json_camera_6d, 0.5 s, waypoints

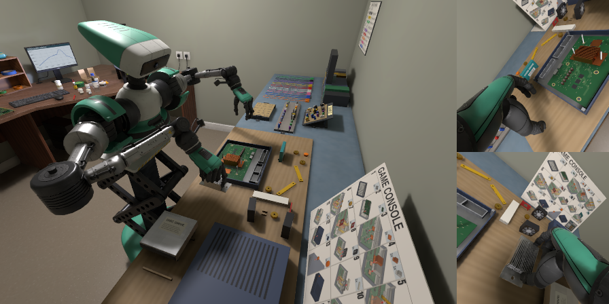R -53 102 783, 1 83 55, 90 23 -37, 39, tips 15 11 124, 15 83 125, 6 45 63, -10 43 55, -22 42 51. L 71 -189 1150, 2 83 56, -71 -38 60, 60, tips 15 -9 124, 24 -83 125, 6 -84 125, -10 -40 66, -21 -39 59. Base. Camera 644, -1 -83 -55
{"right": {"position": [-0.053, 0.102, 0.783], "rotation": [0.430, -0.504, 0.749, 0.903, 0.226, -0.366], "gripper": 0.039, "thumb": [0.015, 0.011, 0.124], "index": [0.015, 0.083, 0.125], "middle": [0.006, 0.045, 0.063], "ring": [-0.010, 0.043, 0.055], "little": [-0.022, 0.042, 0.051]}, "left": {"position": [0.071, -0.189, 1.150], "rotation": [-0.706, 0.408, -0.580, -0.708, -0.380, 0.595], "gripper": 0.060, "thumb": [0.015, -0.009, 0.124], "index": [0.024, -0.083, 0.125], "middle": [0.006, -0.084, 0.125], "ring": [-0.010, -0.040, 0.066], "little": [-0.021, -0.039, 0.059]}, "base": [0.000, 0.000, 0.000]}

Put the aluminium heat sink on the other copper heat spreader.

{"right": {"position": [-0.013, 0.026, 0.927], "rotation": [0.339, -0.532, 0.776, 0.941, 0.177, -0.290], "gripper": 0.023, "thumb": [0.017, 0.040, 0.119], "index": [0.018, 0.053, 0.119], "middle": [0.006, 0.045, 0.063], "ring": [-0.010, 0.044, 0.055], "little": [-0.021, 0.041, 0.051]}, "left": {"position": [0.071, -0.188, 1.151], "rotation": [-0.706, 0.407, -0.580, -0.708, -0.380, 0.595], "gripper": 0.060, "thumb": [0.015, -0.009, 0.124], "index": [0.024, -0.084, 0.125], "middle": [0.006, -0.084, 0.126], "ring": [-0.010, -0.041, 0.066], "little": [-0.021, -0.039, 0.060]}, "base": [0.000, 0.000, 0.000]}
